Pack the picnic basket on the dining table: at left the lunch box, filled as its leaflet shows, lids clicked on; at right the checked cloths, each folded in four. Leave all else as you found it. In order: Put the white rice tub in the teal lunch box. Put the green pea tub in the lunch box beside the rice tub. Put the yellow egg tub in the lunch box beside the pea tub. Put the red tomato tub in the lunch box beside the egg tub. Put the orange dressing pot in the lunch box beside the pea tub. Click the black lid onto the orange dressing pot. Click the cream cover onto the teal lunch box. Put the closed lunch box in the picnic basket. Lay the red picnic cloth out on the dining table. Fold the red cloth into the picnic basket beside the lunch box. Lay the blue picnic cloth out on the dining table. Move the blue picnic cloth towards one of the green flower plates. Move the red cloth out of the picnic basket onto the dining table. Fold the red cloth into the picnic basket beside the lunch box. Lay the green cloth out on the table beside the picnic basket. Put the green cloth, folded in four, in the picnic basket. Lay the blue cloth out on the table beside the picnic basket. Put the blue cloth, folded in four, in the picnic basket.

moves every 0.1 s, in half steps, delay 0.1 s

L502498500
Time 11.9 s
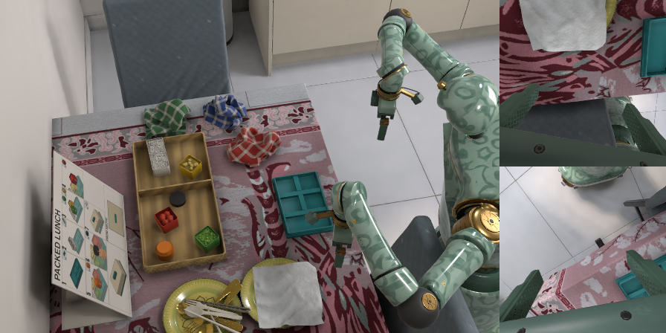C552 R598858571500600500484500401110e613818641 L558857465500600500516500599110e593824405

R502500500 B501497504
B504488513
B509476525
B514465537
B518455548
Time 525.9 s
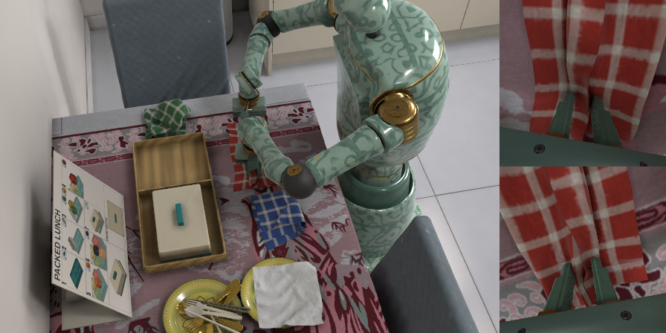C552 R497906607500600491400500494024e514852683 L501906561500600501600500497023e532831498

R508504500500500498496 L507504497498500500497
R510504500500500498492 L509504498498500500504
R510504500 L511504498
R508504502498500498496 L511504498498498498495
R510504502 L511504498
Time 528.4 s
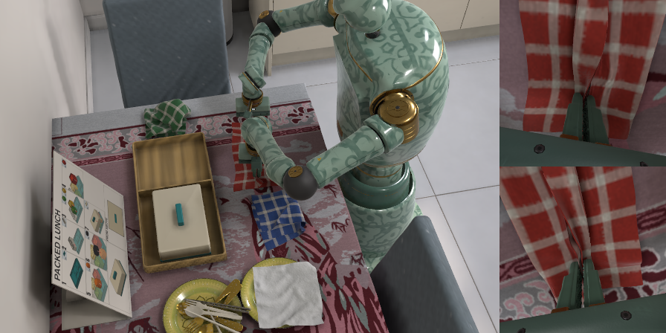C552 R500906607500600491400500494004e515853683 L503906561500600500600500497003e532831496

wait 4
R502494500 L502494500
R502490500 L502490500
R502488500 L500488500
R502488500 L500488500
R502488502 L500488500
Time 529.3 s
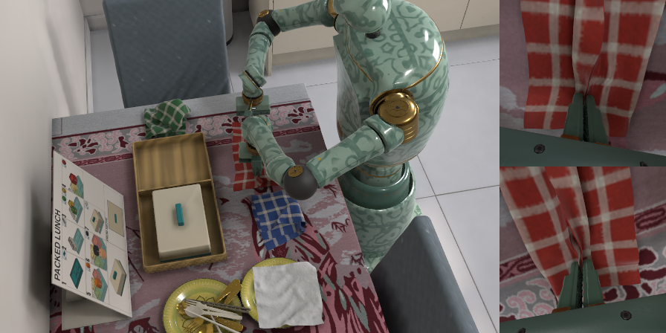C552 R500904607500600491400500494004e514852683 L503904561500600500600500497003e532829496

R502488502 L502488500
R502488500 L502488500
R502488500500500498500 L500488500
L500492500
R500498500
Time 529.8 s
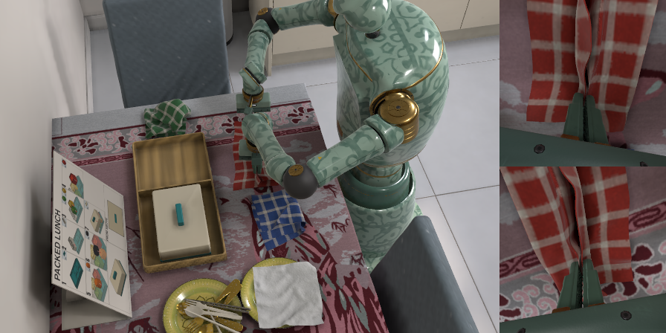C552 R501901608501600491400500494004e513850684 L503901561500600500600500497003e532828496

hold
hold
hold
R498500500501500494500 L500502500499500494500
R496502499501500486500 L498504500499500485500
R492506498501500476500 L494506501499500475500
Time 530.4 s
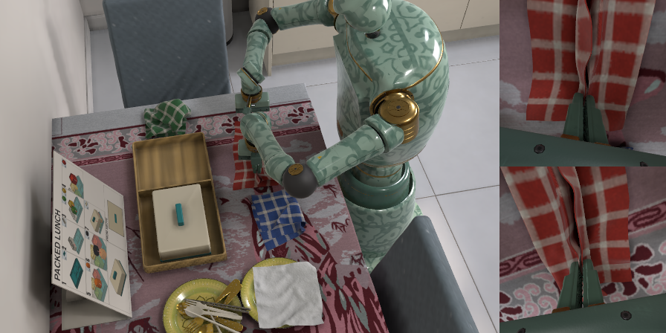C552 R500901608506599492400506494004e513850683 L503902561505600500600495497003e531828497

R490506500503502468500 L492506500501500467500
R490506500503502466500 L492506500499498465500
R492506500501500465500 L492506498499498465500
R490504500501500465500 L492506498499500465500
R490504500501500467500 L494506501501500467500
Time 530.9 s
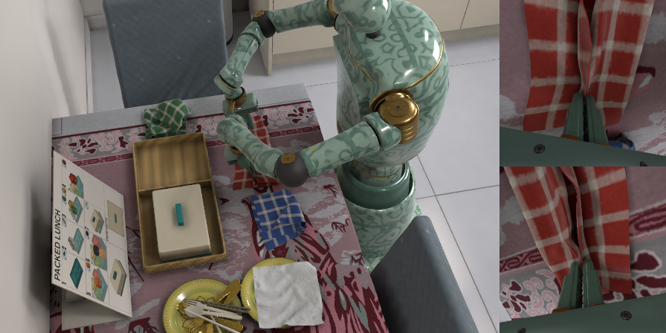C552 R497903608540592493408539495004e509848676 L501903561539592499592461497003e526829508

R492504498501500474500 L494504499500500473500
R494502499502500482500e497506477 L494504499498500481500
R498502500502500490500
R500502500 L500504498498500498500
L503504497
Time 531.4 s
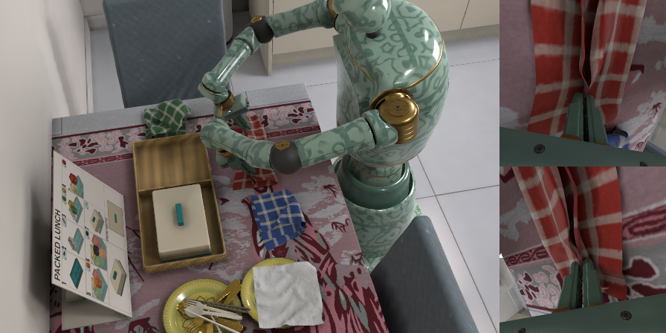C552 R496904607551586494414550495004e508849671 L500903561550587499587450498003e524830517

hold
hold
hold
R498498500499500504516 L498500498500502502517
R494494501499500506527e505506505 L495498497499502506528
R492488500499500512500 L492490498498502512500
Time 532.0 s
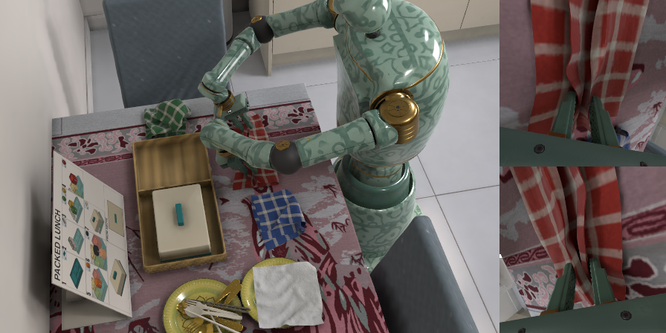C552 R495903607548587494412548495031e508849671 L499903561548588498588452497031e524829516

R492484500498500518509 L490486500498502518510
R492480500499500524500 L490478500499500524500
R494478499498500528510 L494476501500500529509
R494476499497500532500 L494478499502500531500
R494478499497500532500 L494478501502500531500
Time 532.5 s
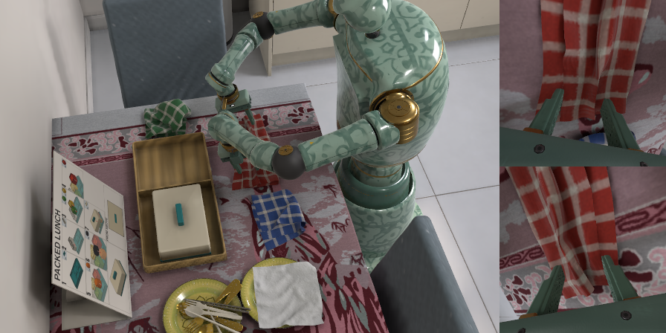C552 R493898607528596492404527494050e509848677 L497898561528596499596472497050e526825507

R496482501499500524500 L494480501500500527500
R498486500498500518500 L496484501500500518500
R498492500 L498492500500500508500
hold
hold
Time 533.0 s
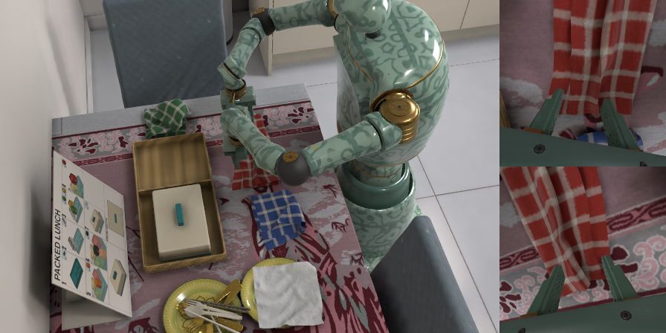C552 R492895607514599491401513494050e510847680 L496895561514599499599486497050e527823502

L502500500500500500500
hold
R502500500502500502511 L502500500500500502510
R506504499 L508504500499496504500
R508508500501498504521 L518508500499490506510
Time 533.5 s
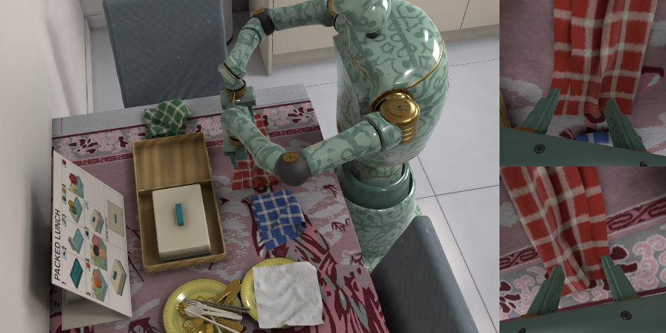C552 R492895607513599492401513494061e510847679 L496896561513599499599487498060e528823502

R515514499500496508500 L527514500500486510500
R516518499499496512506 L533518501499482512505
R517520497499496512500 L535518501499482512500
R515522499500496510500 L531518500499484512500
R510520500499496506500 L523520499500488508500
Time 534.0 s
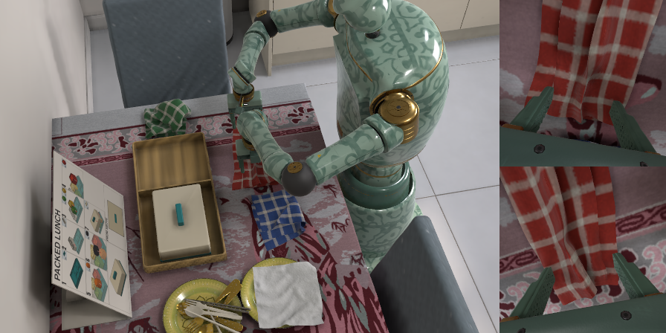C552 R496900607504600492401503491077e513851681 L504900561502600500599498513075e532828496

R508520500499498504500 L514520501501492504500
R504518499 L506518501
R502518500 L502516500
R500512500 L500514498
R500510500 L500510500
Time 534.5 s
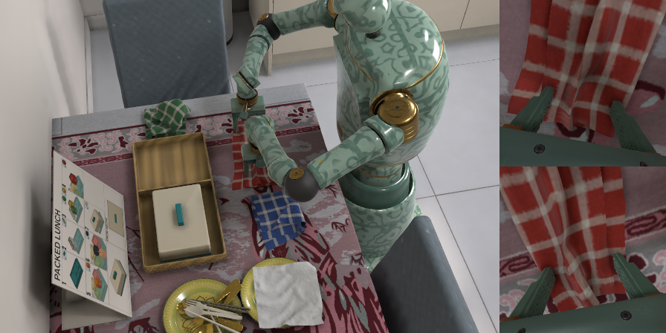C552 R497905607503600492401502490077e515854681 L506905561500600500599500516075e533831495

R502506500 L500504500
R502504500 L502502500
hold
R500502500
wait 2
R500502502500498500504 L498502500498500500504
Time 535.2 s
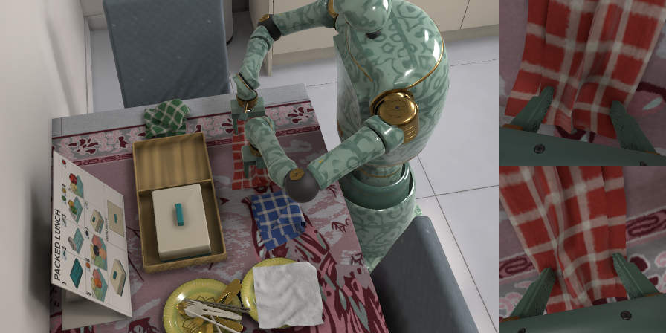C552 R497906606502600492401502490077e515855681 L506906561500600500599500516075e533832495

R498502502500498500509 L496502499498500500508
R494502501 L496502499
R494502499500500500504 L496502499500500500504
R494504499 L494502499
R494504499500500500505 L494502499500500500503
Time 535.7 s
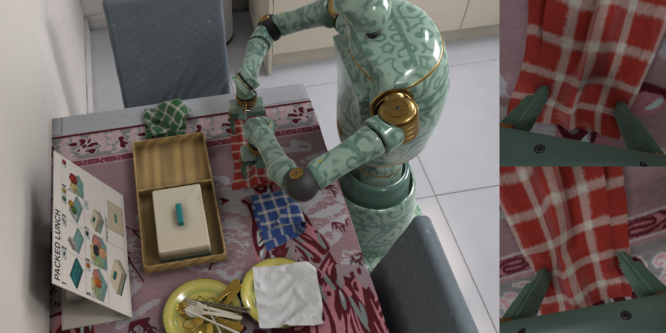C552 R496906607502600492401501489089e515855680 L505906561500600500599500516086e533832496

R494504499 L494504499
R494502499500500498505 L494504501500500500504
R492502500 L492502498
R492504500500500500505 L492502498500500500504
R494504499
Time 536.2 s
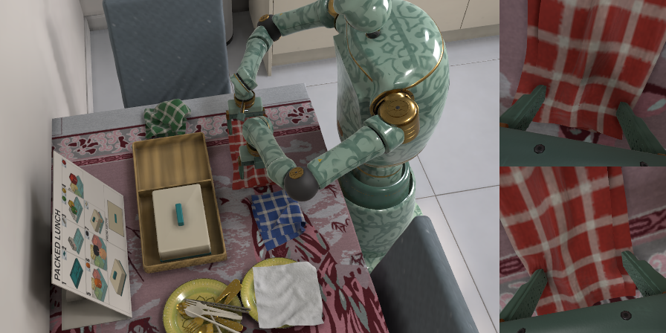C552 R494906606502600492401501489104e514855680 L504906560500600500599500516097e532832496

R496504499500500500504 L494504499500500502504
R494502499 L492504498
R494502499 L494502499500500500500
hold
L496504499
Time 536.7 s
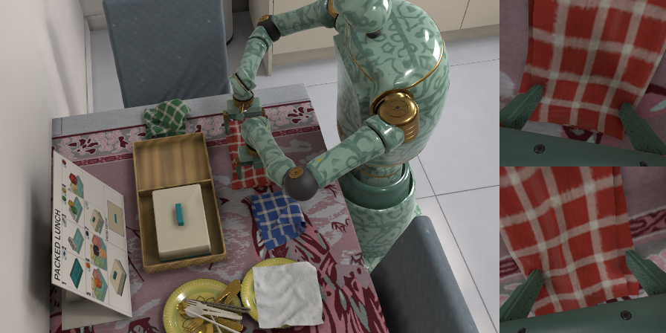C552 R493906606502600492401501489108e514855679 L503906560500600500599500516101e532832496

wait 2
R500496502 L496496499
R500490502500500498494 L498490500500500500495
R498484500500502498500 L500484502500504500500
R497478497500506498495 L505478505498508500494
R493476496502512500500 L511476506498512500496
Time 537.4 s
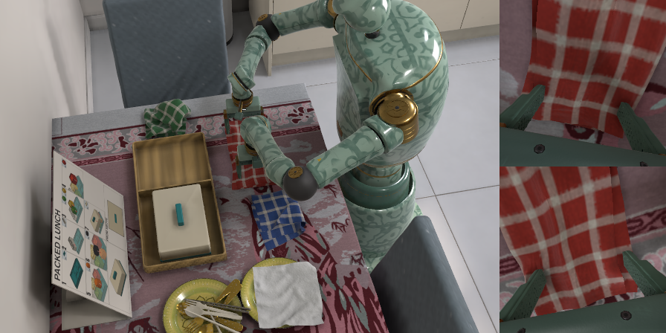C552 R493904606502600492401502490096e513853679 L503904560500600500599500514090e532830496

R490476498504516499494 L512478509498518502496
R487480495506522499500 L516482510498524502500
R485486495507526497494 L522484513496528499495
R483488492509528498500 L523488515496530499500
R481490492508530500493 L523490515496532501495
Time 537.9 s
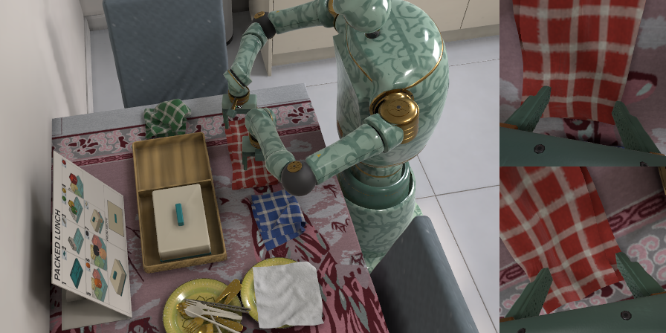C552 R489899605503600497401503512084e509848675 L508898564499600497600501491081e530825498

R481490494508532500500 L523490515496534501500
R483490494509532498494 L523492515496534499495
R483490492509532498500 L523492515496534499500e488480516
R483492492508530500496 L523492517496534501496e488478516
R484492490506530499500 L523492519496534501500e490484518
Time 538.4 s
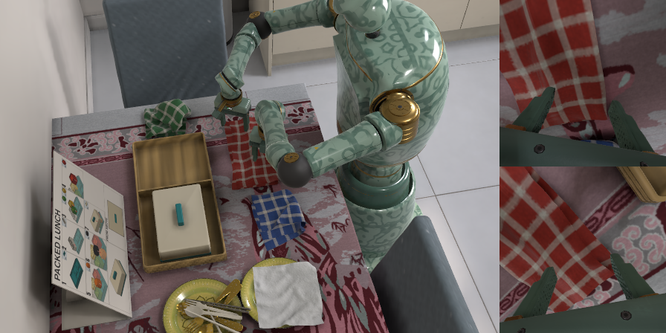C552 R484897603504600504408502538067e504843669 L513897567497600494593501463067e527820502

R486492489507532497496 L518492520498534502496e490486520
R493496484507532495500 L514496521498534502500
R496498481507532495496 L510500522496532501496
R501500478507532495500 L504500528495532503500
R505502475505532495496 L502502531497532503496
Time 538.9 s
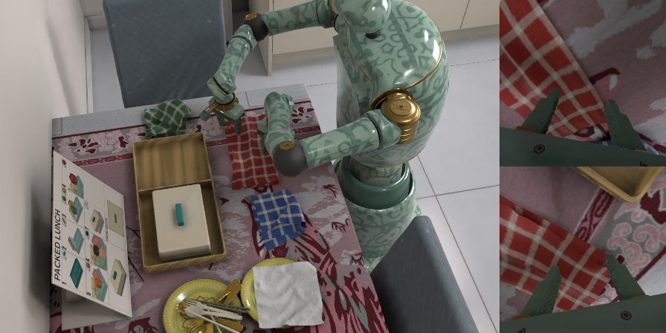C552 R481896599509599508423502564059e502839662 L517896573493599492577500436059e524817509

R506502473505532495500 L502502531497534503500
R506502473506532493496 L500502531497534503496
R506502471506534493500 L499504533497534503500
R508504471505534495500 L499504533497532503500
R510506473503532495500 L500506531497532503500
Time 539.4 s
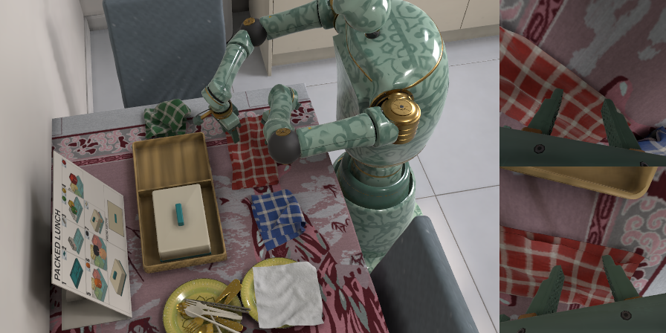C552 R482897592518598510447501585051e500838652 L517897581487599492553500415051e521816518

R509506475503530495500 L498506528500530502500
R511510478503530495500 L497510526500528502500
R511512478503528497500 L497514522500528502500
R512514484502522498500 L497514516500524502500
R511514488500518500500 L498512512500518502500
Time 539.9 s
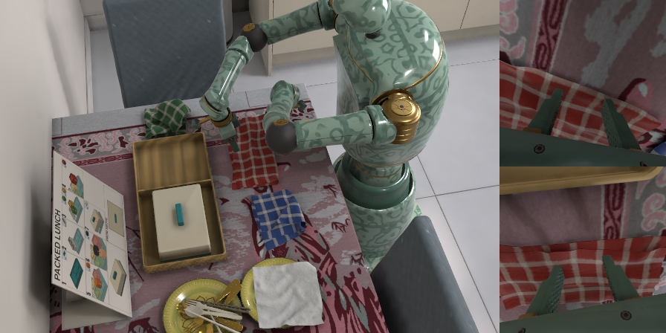C552 R485900585524597507472500596051e501838647 L516900588484599495528500404051e520816524

R510512492500512500500 L498512508500512500500
R507508495500508500500 L499508506500508500500
R504504499500504500500 L500504502
hold
hold
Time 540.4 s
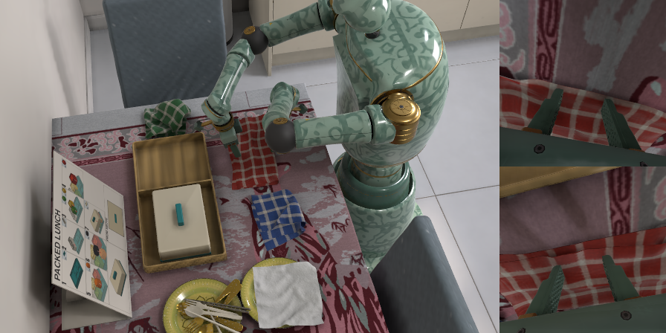C552 R487902584525597505480500598051e501840647 L516902590483598496520499402051e520817526

hold
hold
R495502497 L502502502500502500500
R487506495500500502500 L503506505
R485510495 L503508507
R489508496500500502500 L503508505502500500500
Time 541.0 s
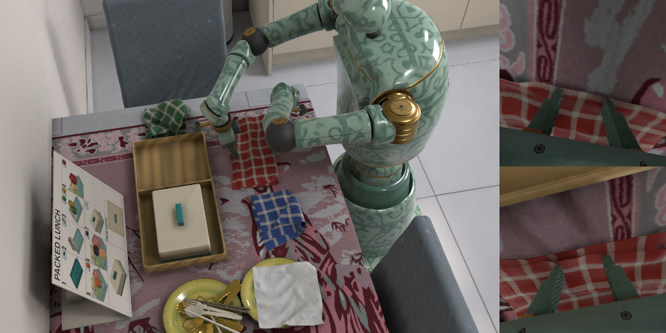C552 R484904583524597505480500598051e502840645 L516903590483598496519500402051e520818526

R493508496 L503508503
R498508498 L502508500
R500506500 L500508500
R502506500 L500506500
hold
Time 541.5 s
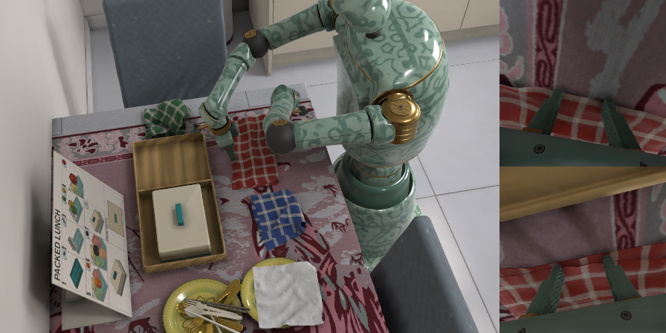C552 R483906583524597505480500598051e502841644 L516906591483598497519500402051e520820526

R502500500500500500497 L500500500500500500497
hold
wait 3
R500500500 L502500500
R502504500 L502502500
L500504500
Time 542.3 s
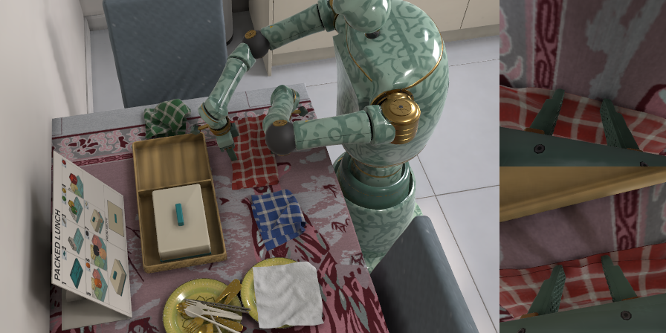C552 R483906583524597505480500598048e503842644 L516906591483598497519500402048e520820527

R502506500 L500504500
L500504500
hold
hold
R502504500
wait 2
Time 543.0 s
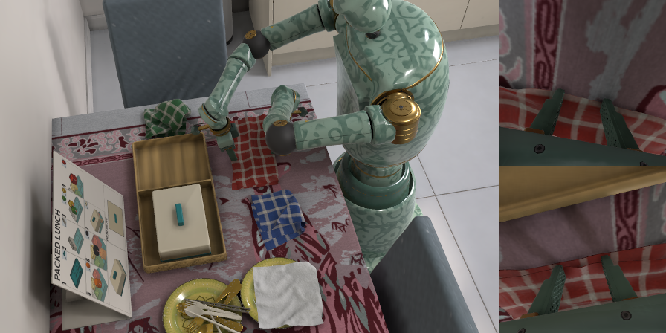C552 R483906583523597505480500598049e503842644 L516906591483598497519500402048e521821527

R502504500498500500494 L500504500500500500494
hold
hold
hold
hold
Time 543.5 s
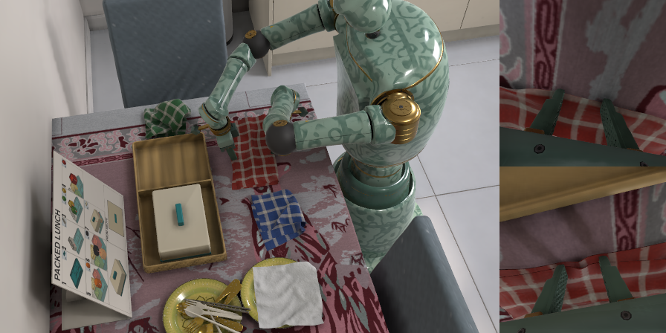C552 R483906583523597505480500598043e503842644 L516906591483598497519501402043e520821526

hold
R502504498500500500496 L500504498500500500495
hold
hold
hold
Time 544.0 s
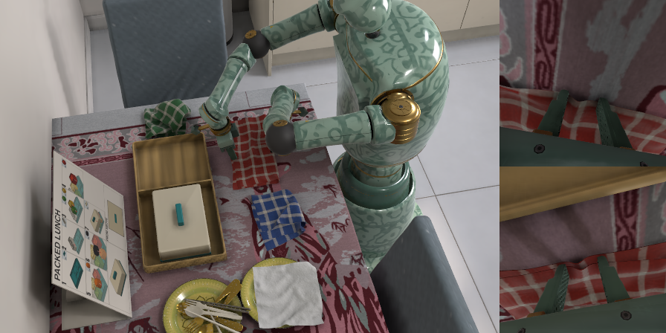C552 R483906583523597505480500598039e503842644 L516906591483598497519501402038e521821526

R502504500498500498494 L500504500498500500495
hold
hold
R502504498500500500495 L500504498500500500495
hold
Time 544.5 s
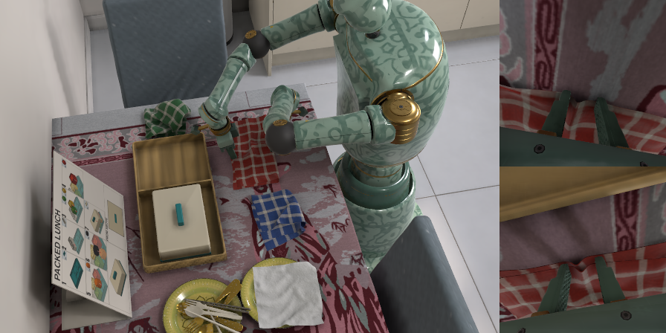C552 R483906583523597505480500598029e503842644 L516906591483598497519500402028e520821527

hold
R502504500500500500494 L500504498500500500495
hold
hold
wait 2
R502504498498500500496 L500504498498500500495
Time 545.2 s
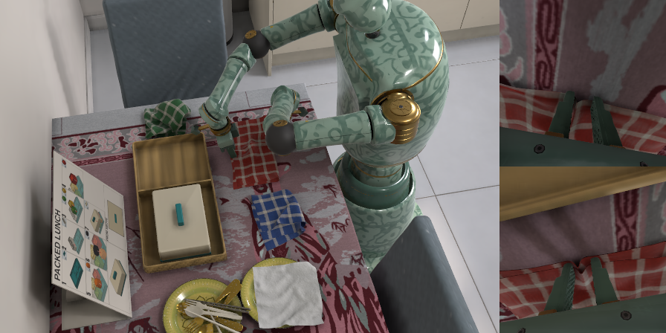C552 R483906583523597505480500598023e503842644 L516906591482598498519501402023e521821526

hold
hold
hold
R502504500500500498494 L500504498500498498495
hold
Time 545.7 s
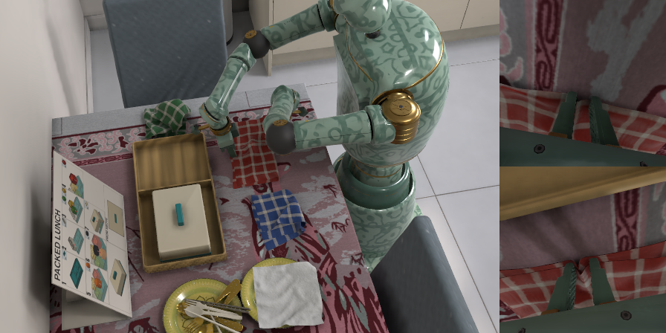C552 R484906583523597505480500598014e503842644 L516906591482598497519501402014e521821527

R500504500500500500500 L501504496498500500500
hold
R502504500500500500496 L500504498500500500496
hold
hold
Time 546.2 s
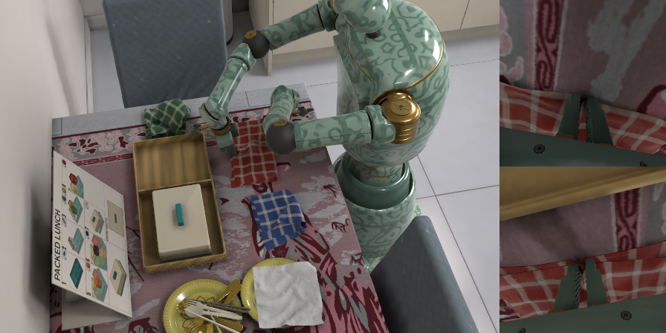C552 R484906583524597505480500598010e503842644 L516906591483598498519501402010e521821526

L502504498498500500500
R500504500500500500497 L502504498498500500497
hold
R500504500500500500503 L501504496498500500503
hold
R500504502500500500495 L500504498500500500495
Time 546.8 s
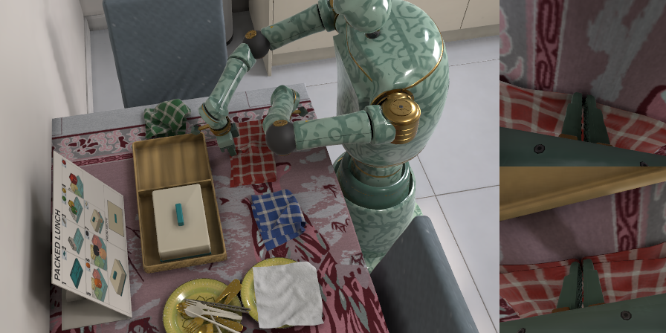C552 R484906583524597504480500598005e503842644 L516906591482598497519501402006e520821527

hold
hold
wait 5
R500500500 L502500498
R500494500 L502494498498500498500
R502484500 L502484498
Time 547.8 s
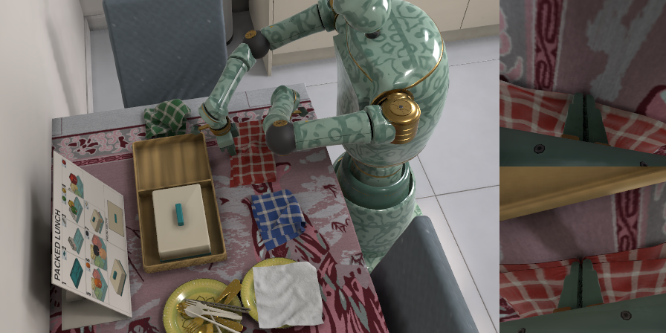C552 R484906583524597504480501598003e502842644 L516906591483598497519500402003e520820526

R502478502502502500500 L502476500
R502476502 L502474500
R500476500 L502476500
R500474500 L500476498498498500500
R500474500 L500476498
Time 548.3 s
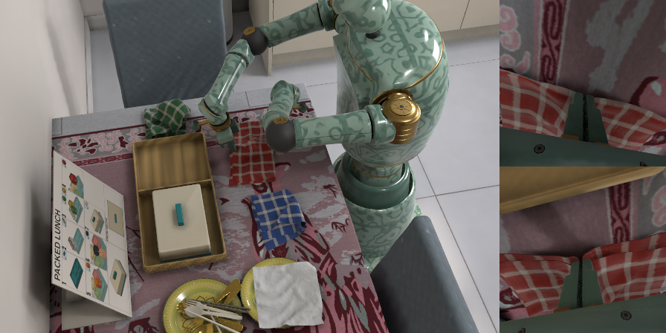C552 R484899583524597505481500598003e501838646 L516899590483599496520500402003e520816526

R502476500 L502476500
R502476500 L502476500
R502482500 L502480500
R500486500 L502486500
R500492500 L500492500
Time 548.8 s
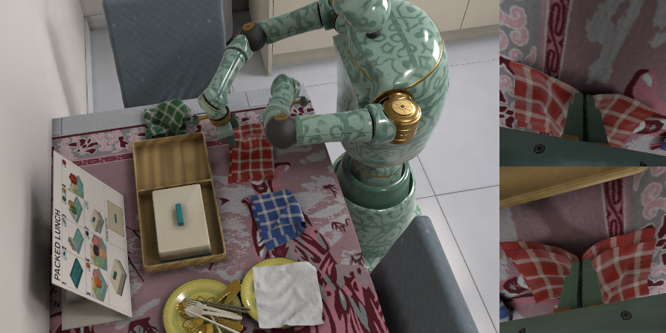C552 R484894583524597505481500598003e500835646 L516894590483599496520499402003e520812525

hold
hold
hold
R500492500 L502492500
R500484500 L502484500
R502474500 L502476500
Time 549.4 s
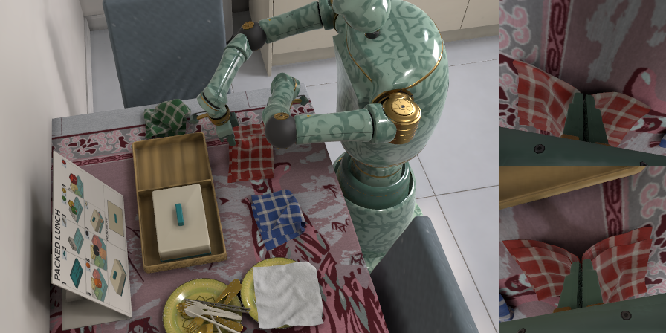C552 R483892583524597505481500598003e500834646 L516892590483599496520499402003e520811525

R502468500500498500500 L502468500
R500458500 L502458500
R500450500 L500450500
R500442502 L500444498
R498436502 L500438498
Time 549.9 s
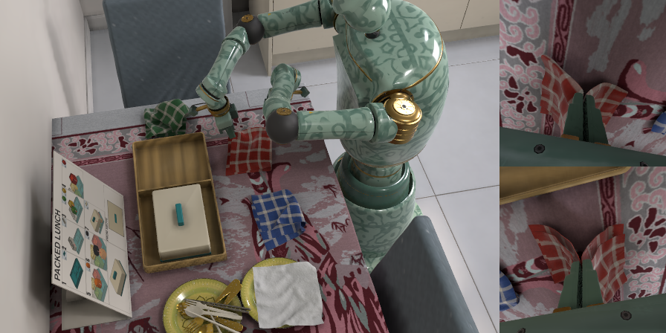C552 R483881583523597505480500598003e498826647 L516881590483599496520499402003e521803523

R496438501500504502500 L497440495500504502500
R494444501500508502500 L494444491500508502500
R489452502497512503500 L489452485499512504500
R485458503497516503500 L485458483497516503500
R483464505497522505500 L480464479497522505500
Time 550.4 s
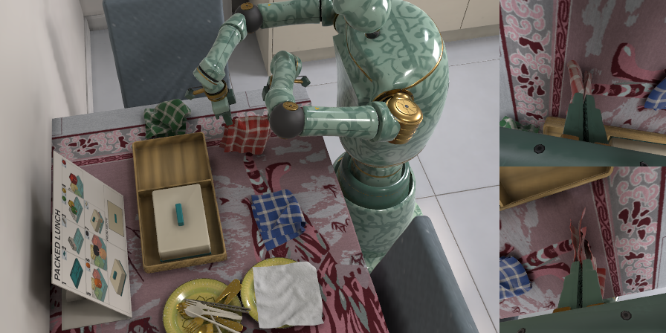C552 R481867583521598501489501599003e497817650 L513867587481598497511499401003e524794518

R481470504497526505500 L477470475496526507500
R477476503496528507500 L476478470496530507500
R474482507496532507500 L472482468494532507500
R472484506494534509500 L470482467494534509500
R472482506494534509500 L468482469494534509500
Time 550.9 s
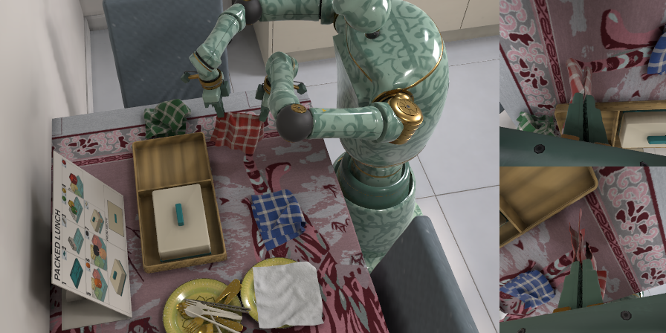C552 R473860585513599492519506598003e496813655 L505860579472596500480494402003e528788510

R472484504494534509500 L466484468494532509500
R473488502492532509500 L462488467492532510500
R472490504490532510500 L460490469492532510500
R473490502490532510500 L457490470490532510500
R471492502487532512500 L453492470487532512500
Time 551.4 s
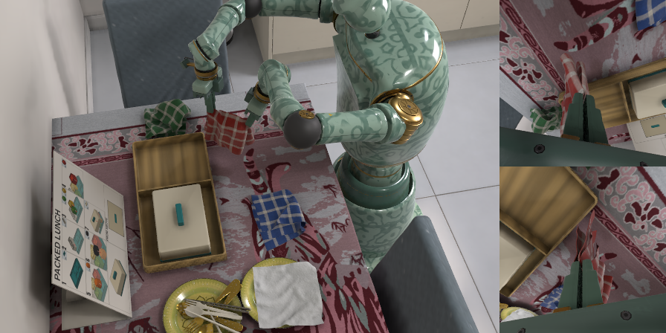C552 R466857586501598483544515588003e497812660 L495858571465594502455485412003e532785502

R471494500487530512500 L449494471487530514500
R471496500487530512500 L447496472487530514500
R470496498485530513500 L446496474485530513500e505494495
R469498500485530513500 L445496472485530513500e504492499
R469498500485530513500 L444496474485530513500
